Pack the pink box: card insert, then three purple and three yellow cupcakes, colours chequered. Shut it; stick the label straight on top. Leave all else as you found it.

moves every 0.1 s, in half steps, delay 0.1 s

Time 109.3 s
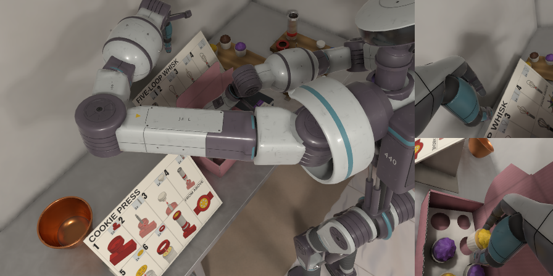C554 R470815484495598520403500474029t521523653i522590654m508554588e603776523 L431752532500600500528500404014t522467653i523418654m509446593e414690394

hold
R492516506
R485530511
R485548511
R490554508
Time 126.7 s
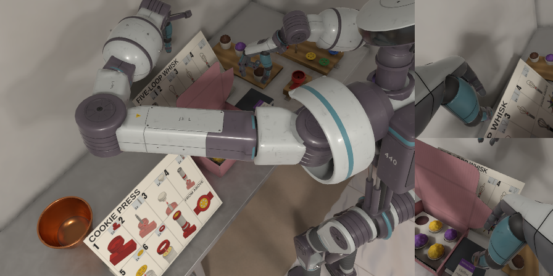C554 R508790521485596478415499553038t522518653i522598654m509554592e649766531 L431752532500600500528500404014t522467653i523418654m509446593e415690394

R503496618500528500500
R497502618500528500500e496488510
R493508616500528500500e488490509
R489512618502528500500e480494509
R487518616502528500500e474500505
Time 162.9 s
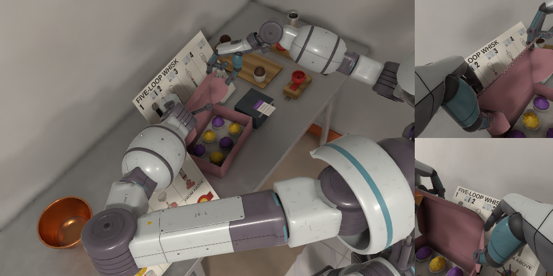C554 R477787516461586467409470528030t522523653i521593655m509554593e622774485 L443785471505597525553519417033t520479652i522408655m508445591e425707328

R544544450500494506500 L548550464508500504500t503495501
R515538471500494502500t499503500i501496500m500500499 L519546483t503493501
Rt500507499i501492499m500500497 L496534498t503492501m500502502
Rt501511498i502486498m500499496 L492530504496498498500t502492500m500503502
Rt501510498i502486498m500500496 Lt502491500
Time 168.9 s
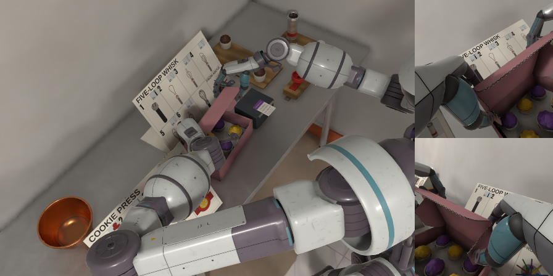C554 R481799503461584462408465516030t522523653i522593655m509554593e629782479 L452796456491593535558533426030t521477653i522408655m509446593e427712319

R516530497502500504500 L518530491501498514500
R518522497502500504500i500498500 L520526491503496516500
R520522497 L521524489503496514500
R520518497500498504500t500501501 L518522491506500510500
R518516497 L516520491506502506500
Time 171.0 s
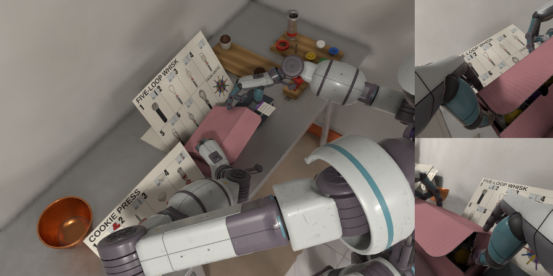C554 R491813499454581463411456515029t521524653i522591655m509554593e640792469 L462812450472583547549555432029t521476653i522407655m509446593e427724328

Ri499500500 Lt500501500
Rt501500501 Lt501500500
Rt501501501
Li500502499
Ri500501500
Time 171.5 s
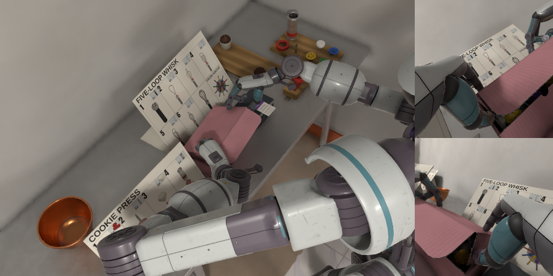C554 R491813499454581463411456515030t521523653i522592655m509554593e640792469 L462812450472583547549555432030t521477653i522408655m509446593e427724328

hold
R500498500 L502500500
Lt501499500
hold
hold
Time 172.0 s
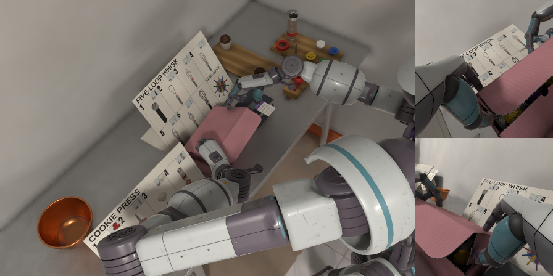C554 R491813499454581463411456515030t521523654i522592655m509554593e640792469 L462812450472584547549555432029t521476653i522408654m509446593e427724328

R500490504500502498500 L496488498496498498500
R500478508500504496500 L492476500490498498500
R493468512500502496500 L486464503486496497500t501499500
R487470511498502494500t501501499 L482466509486494497500i500501500
R479472515 L475464515486494497500
R473470521498502496500 L469464521484494497500i500499500
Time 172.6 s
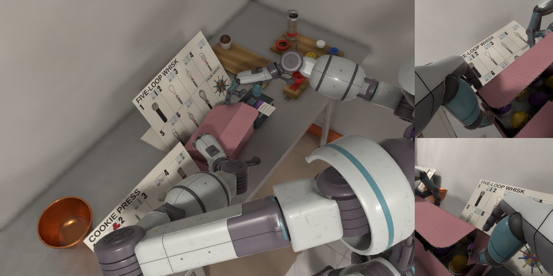C554 R490808501456582464410459517029t522524653i522593655m509554593e639789472 L460806450473587540552549430029t522476653i522409654m509446593e427721326

R469468527498500496500 L463462520486494497500t501500500
R473464529500500496500t499499501 L461462520490496498500
R489460520502504494500 L455460518494498500500
R508452506502508492500 L455462518496500500500
R522436495504512490500 L467470521496506498500
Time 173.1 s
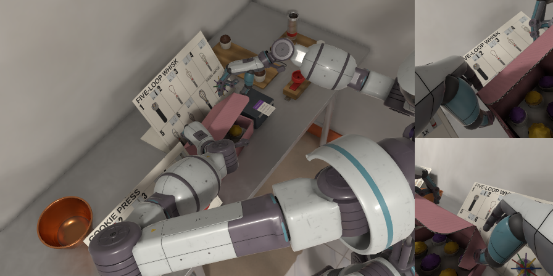C554 R484801507458583463409462517029t522524653i522593655m509554593e632784478 L452798454473591531555541427029t522476653i522408654m509446593e426716325

R530418491507516488500 L481484525494514498500t499500500
R527410479507520484500 L484488537492522498500e498482504
R518410465507522480500 L482488547490528496500
R493428438507522478500 L473488555490534494500
R474458417507522476500 L470498553488536493500
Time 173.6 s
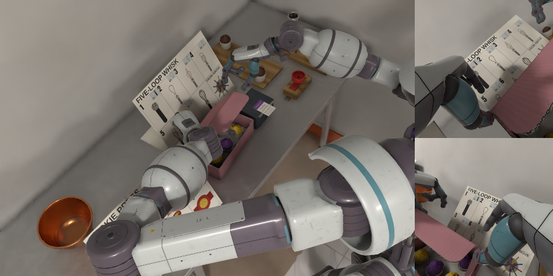C554 R490780503464590474409472530030t521524654i522593655m509554593e638776485 L445792462478594528545535418029t521476653i522408654m509446593e426711325

R458482402507524478500 L466504552488536493500
R453494400509522478500 L466508552488536493500
R456508408509520480500 L468518549488538493500
R462514420507518482500 L476526545488538493500e493474558
R473514441505514486500 L488534539488536493500
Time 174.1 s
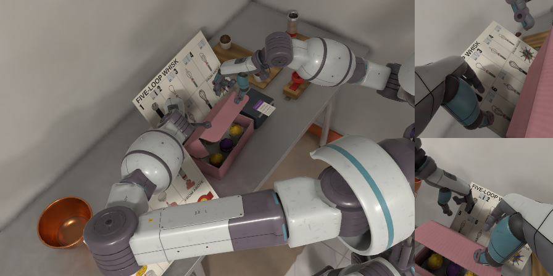C554 R482775482477596486412486546030t521524654i522593655m509554593e623774485 L437794475491597522518523404029t521476653i522408654m509446593e425708332

R482508459502510490500 L500538536488534493500
R491506480 L509542530488532495500
L513542529488530495500e501492570
L517544527488532495500e501524556
L521550525488534495500e504552550
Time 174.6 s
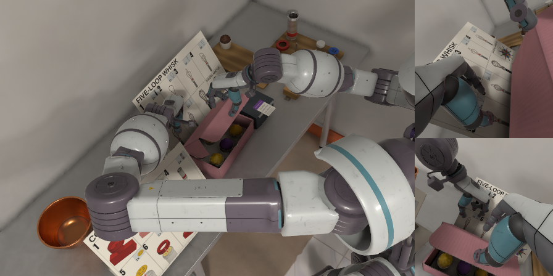C554 R478778472483598489415491553030t521524654i522593655m509554593e613775482 L437803484500599513491513401029t521476653i522408654m509446593e424702350

L523552527488534493500e508562552
R498496500502500500500 L523550529488536493500e511558561
L525552529488536493500e515552567
L525552525488534495500
L519538523492526498500
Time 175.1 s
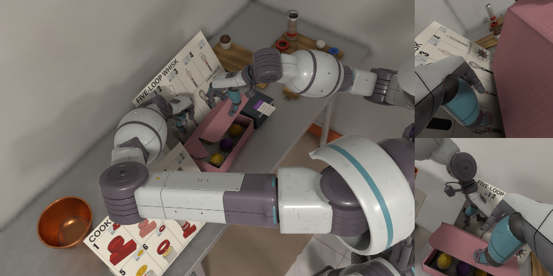C554 R478778472484598490415491553030t521524654i522593655m509554593e613775482 L443816490507600501462504408029t521476653i522408654m509446593e426716364

L513526517494520498500
L508520508496512498500
hold
hold
L500500500
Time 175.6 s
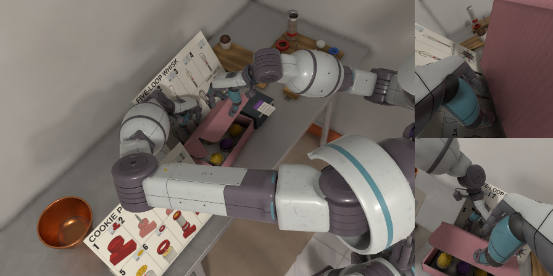C554 R478778472484598490415491553030t521524654i522593655m509554593e613775482 L446823493509599495448500415029t521476653i522408654m509446593e429722374

hold
R500502502 L500502500498500500500
R494506510500502500500 L506506498496502500500
R485512519e494494502 L512512499492504500500
R481518521500502500500e494494500 L516518497492504500500
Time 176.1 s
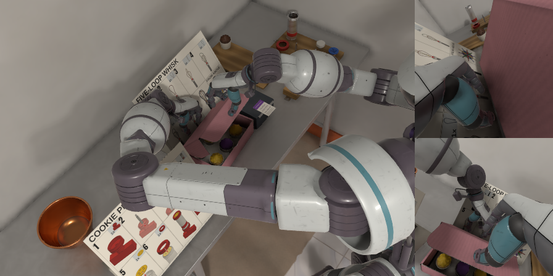C554 R478778473484598490416491553030t521524654i522593655m509554593e613775482 L447823493509599494448499415029t521476653i522408654m509446593e429722374

R483520515 L512514499492504500500
R496530504 L508510498
R508540494 L504504500
R514548491
R512550491
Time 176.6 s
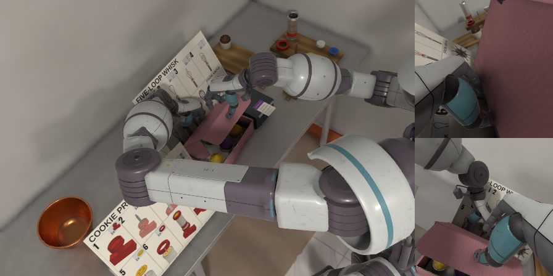C554 R476786475484598490416491554030t521524654i522593655m509554593e613776481 L449826493509599488446495416029t521476653i522408654m509446593e430723378

R508552494500500502500
R502548500502500504500t500500499
R504550498507500512500 Li500499501
R510550494515500523500e557544471
R512548493515500523500e560544469
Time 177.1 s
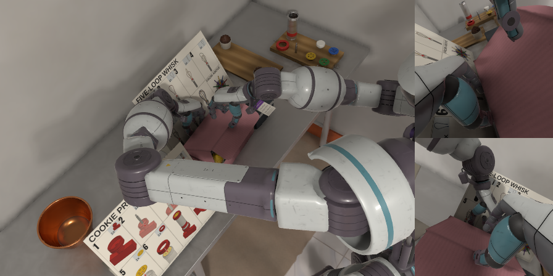C554 R477798474479597493417485553031t521522653i522593655m509554593e619783477 L449826493509599488446495416030t521476653i522407655m509446593e430723378

R506534496511500519500t500503500e543532474 Li500501500
R500516500507500512500e523516483
R498508502t500505500 Li500501499
Rt500507500 Lt501500500i500501499
Rt500508500
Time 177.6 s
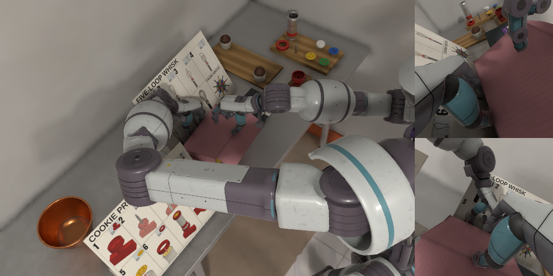C554 R478803474468595500419473552034t521519653i522593655m509554593e629789472 L449826493509599489446495416030t521476653i522407655m509446593e430723378

Rt501509499 Li500501500
Rt501510499 Lt502500500
R502500498500500500500t501506499i500504500
R512494491t501501499i500507500
R523490483498502498500
R531490479498502496500t500495500
R535490478498500496500t500495501
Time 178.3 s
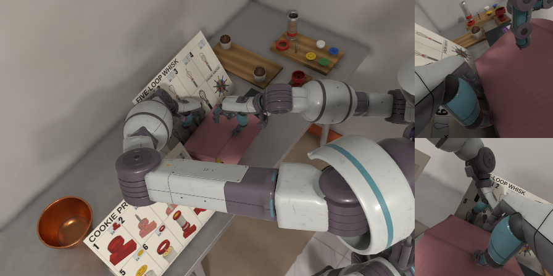C554 R481803472469595499419474552034t522522653i522598655m509554593e630790471 L449826493509599488446495416029t522476653i522408655m509446593e430723378

R535496478498500496500t500495501 Lt501501500
R533500479496500496500t500497500
R527504479496500496500
R521504485
hold
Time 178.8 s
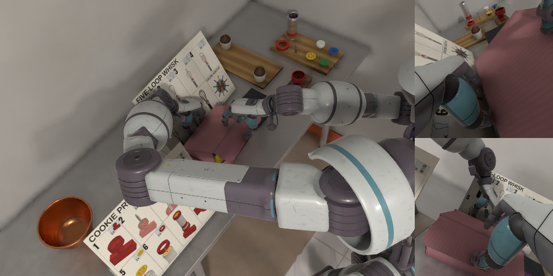C554 R489802467472596498418477553040t522516653i522599655m509554593e635791470 L449826493509599488446495416030t522477653i522408655m509446593e430723378

R504500498
hold
Lt500499500
Lt500499500
R500506500502500502500
R502514498506500508500
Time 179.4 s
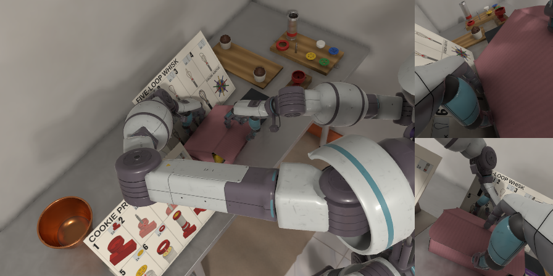C554 R491802465472596497418478553041t522516653i522600655m509554593e637791470 L449826493509599488446495416029t522476653i522408655m509446593e430723378

R506522496509500514500e535520480
R508524496513500521500e546526468
R506524496517500527500e552532456
R506522496521500531500i499500500e557538443 Lt500501500
R504522496521500533500t499500501e553542432
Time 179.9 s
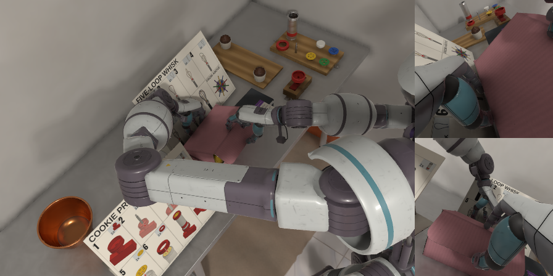C554 R491807465458590507423460550041t522516653i522600655m509554593e645796464 L449826493509599489446495416029t522476653i522408655m509446593e430723378

R504520498521500533500e548546424
R502516500523500533500e540548414
R500516500523502533500t499501500e532550403
R496514502519502529500
R494512504515500523500t499501499
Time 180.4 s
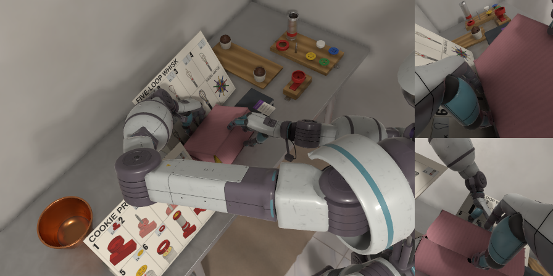C554 R490810466435573522438433541041t521516654i521600655m509554593e655807446 L449826493509599488446495416030t521477653i522408655m509446593e430723378

R490508508i501500500 Lt500499500
R488506507502500504500
R490502508
hold
R498502500
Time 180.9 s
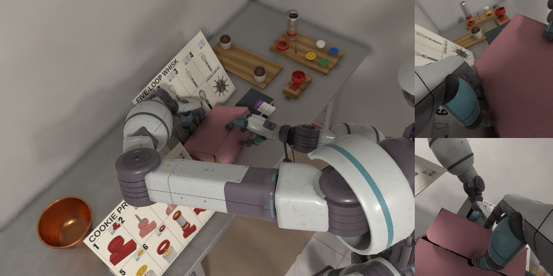C554 R488811467430568524443427538041t521515653i522600655m509554593e655811438 L449826493509599488446495416029t521476653i522408655m509446593e430723378

hold
Rt500502500
R496496504498500498500t501504500i500497500
R490488508496500494500t501505500i500495500
R481478513493500488500 Lt500501500
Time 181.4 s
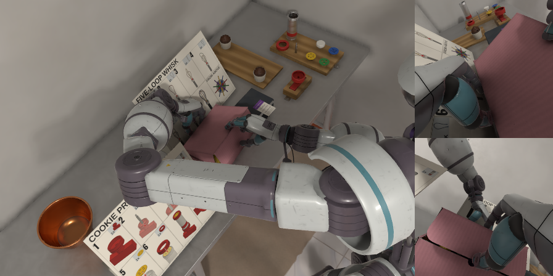C554 R488811467431568524442428538040t521517653i522598655m509554593e655811438 L449826493509599488446495416029t521476653i522408655m509446593e430723378

R475478517485500477500t500505500i499501500
R473482517481500471500t500503500i500498500 Lt501501500
R479488513483498473500t501507500i501493499m500500497
R486492509485498477500t501511499i502487499m500499496e463456568 Lt501500500
R488494507487500479500t501513499e465460558
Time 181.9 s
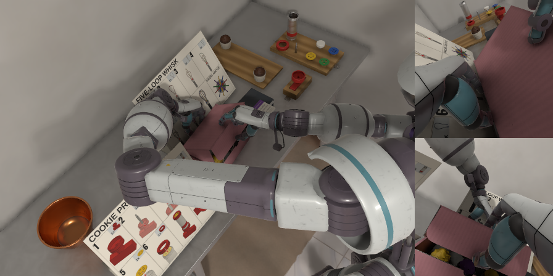C554 R483807470445582515430445545038t521517653i521596655m509555592e646801457 L449826493509599488446495416030t521477653i522408655m509446593e430723378

R484494509485500477500m500500496e455460554
R479496513481500471500t500513499i500491499m500500496
R477490515483500473500t500505500i500497500m500500496
R481488513487500479500m500500496
R488494509493500488500 Lt501499500
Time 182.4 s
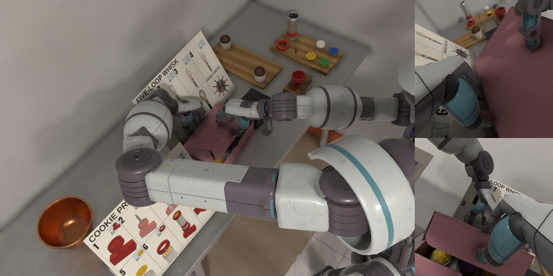C554 R480805473462593504421466551023t522526653i523586654m509554585e635791470 L449826493509599488446495416030t521477653i522408655m509446593e430723378

Rt500503499i500501500m500501498
Rt500502499m500501500
Ri499502500m500500502
Rt500501500m500500503
Rm500500504
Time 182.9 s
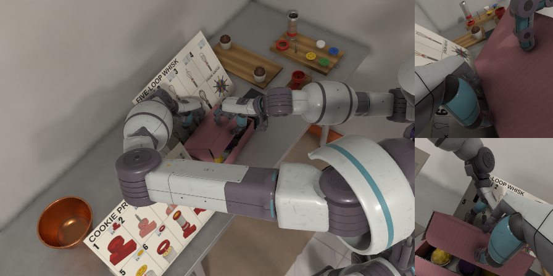C554 R479804473466594502420470552025t522525653i522587654m509555584e631789473 L449826493509599488446495416029t521476653i522408655m509446593e430723378

Rt500501500i500501500m500500504 Li500499500
R496506502500500502500
R494512504504500506500t499500500i499503500m500499505
R500524502507500512500t499499500i499504500
R510532496513500521500m500500503 Li500501500
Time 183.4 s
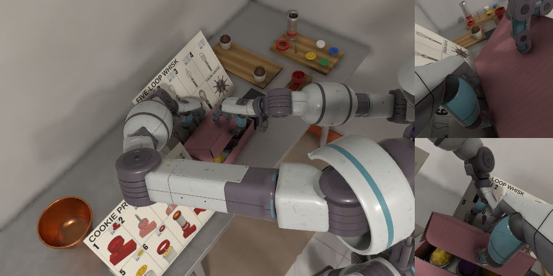C554 R478806474464593503421467551028t522524653i522590654m509554590e631789472 L449826493509599488446495416030t521476653i522407655m509446593e430723378

R516538491517500525500m500501502
R519536489517500525500
R523526487506500508500e535518476
R527516483493500488500
R523512485483500475500
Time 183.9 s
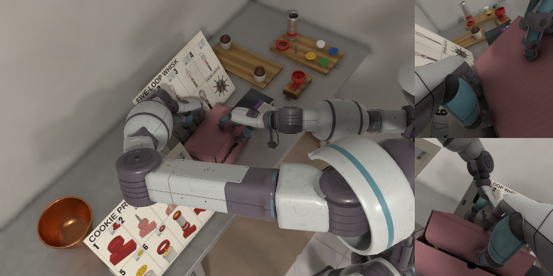C554 R482813471452587511426453548031t521522653i522592654m509555593e642798462 L450826492509599488446495416029t521476653i522408655m509446593e430723378

R519522487479500471500t500502500
R512528491483500475500i500498500
R506524496487500479500i500497500
R504524498493500488500 Lt499500500
R502520498496500494500
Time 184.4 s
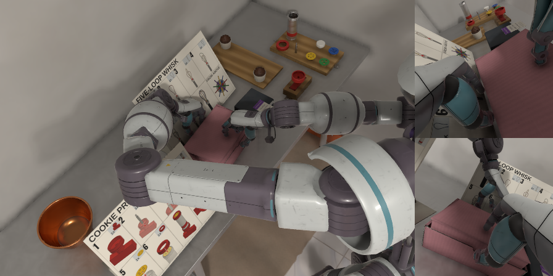C554 R487819469471596499419476553030t521524653i522593655m509555593e639793468 L449826493509599488446495416029t522476653i522408655m509446593e430723378

R502522496i500497500
R500520498
R500514500
hold
hold
